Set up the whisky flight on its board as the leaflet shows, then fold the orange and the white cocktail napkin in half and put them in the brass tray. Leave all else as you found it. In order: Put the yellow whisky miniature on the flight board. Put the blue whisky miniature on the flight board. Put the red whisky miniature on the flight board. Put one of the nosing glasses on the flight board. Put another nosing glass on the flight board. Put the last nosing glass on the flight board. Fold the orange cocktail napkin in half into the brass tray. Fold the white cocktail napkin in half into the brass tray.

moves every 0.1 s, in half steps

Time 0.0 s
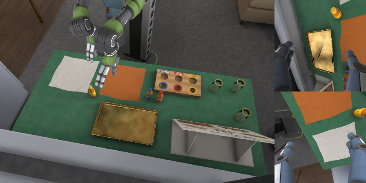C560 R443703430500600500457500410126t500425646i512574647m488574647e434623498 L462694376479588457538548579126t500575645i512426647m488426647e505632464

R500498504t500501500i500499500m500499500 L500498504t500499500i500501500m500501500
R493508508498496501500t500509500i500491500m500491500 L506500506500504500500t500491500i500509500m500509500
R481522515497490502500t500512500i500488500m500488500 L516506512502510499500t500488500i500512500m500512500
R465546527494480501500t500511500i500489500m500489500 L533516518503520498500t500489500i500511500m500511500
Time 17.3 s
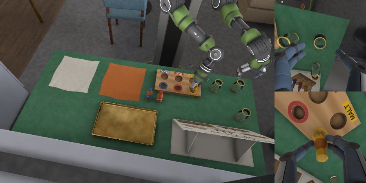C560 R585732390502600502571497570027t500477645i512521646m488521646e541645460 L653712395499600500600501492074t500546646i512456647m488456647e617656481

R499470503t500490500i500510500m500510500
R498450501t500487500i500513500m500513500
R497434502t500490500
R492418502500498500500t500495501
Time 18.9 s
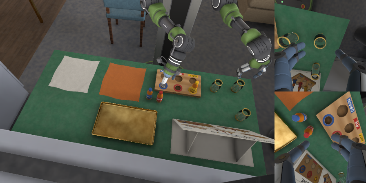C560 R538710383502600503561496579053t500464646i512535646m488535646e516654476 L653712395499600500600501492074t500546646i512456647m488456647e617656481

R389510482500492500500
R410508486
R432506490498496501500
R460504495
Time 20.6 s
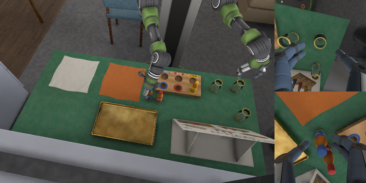C560 R518733379502600503557496582053t500464646i512535646m488535646e513654474 L653712395499600500600501492074t500546646i512456647m488456647e617656481

R499526503
hold
R499502503
hold
hold
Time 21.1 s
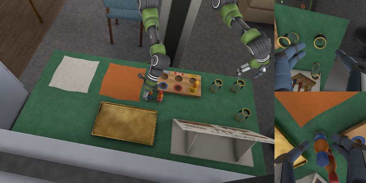C560 R518736379502600503557497582053t500464646i512535646m488535646e513654473 L653712395499600500600501492074t500546646i512456647m488456647e617656481

Rt500505500i500495500m500495500
hold
Rt500505500
Rt500505500i500495500m500495500
Rt500506500i500496500m500495500
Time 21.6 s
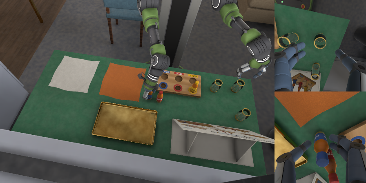C560 R518736379502600503557497582043t500470646i512530646m488530646e513654473 L653712395499600500600501492074t500546646i512456647m488456647e617656481

Rt500506500i500496500m500495500
Rt500506500i500496500m500495500
Rt500506500i500496500m500495500
Rt500506500i500496500m500495500
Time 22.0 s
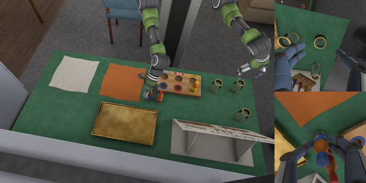C560 R518736379502600503557496582030t500477646i512525646m488524646e513654473 L653712395499600500600501492074t500546646i512456647m488456647e617656481

Rt500506499i500496500m500495500
Rt500501499i500496500m500495500
Ri500496500m500501500
Rt500508498i500496499m500495499
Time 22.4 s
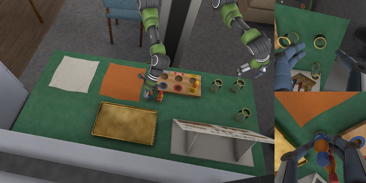C560 R518736379502600503557496582026t500478645i512521647m488522647e513654473 L653712395499600500600501492074t500546646i512456647m488456647e617656481

Rt500516495i500492498m500490497
Rt500519493i500490497m500487496
Rt500514495i500491497m500489496
hold
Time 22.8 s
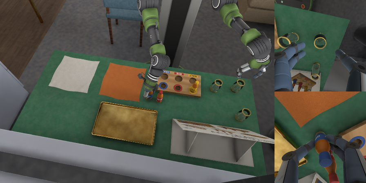C560 R518736379502600503557496582023t500482645i512522647m488522647e513654473 L653712395499600500600501492074t500546646i512456647m488456647e617656481

Ri500490496m500488496
R499490503
R501476502
R507462508t500514495i500489497m500487496
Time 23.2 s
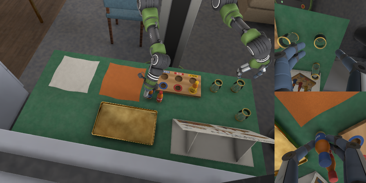C560 R518734379502600503557497582023t500482645i512522646m488522647e513654474 L653712395499600500600501492074t500546646i512456647m488456647e617656481

R517456522
R536458540t500515494i500488496m500486495
R557462557t500517493i500486496m500484495
R576470565
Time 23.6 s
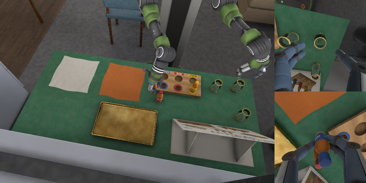C560 R525727386502600503557497582023t500482645i512522646m488522646e513655480 L653712395499600500600501492074t500546646i512456647m488456647e617656481

R584480568
R577492560
R564502549
R545512535
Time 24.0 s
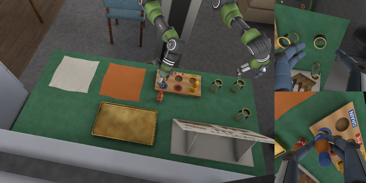C560 R537726395501600502557497582023t500482645i512521646m488522646e513656486 L653712395499600500600501492074t500546646i512456647m488456647e617656481

R524518519
R509518509
R502512503
hold
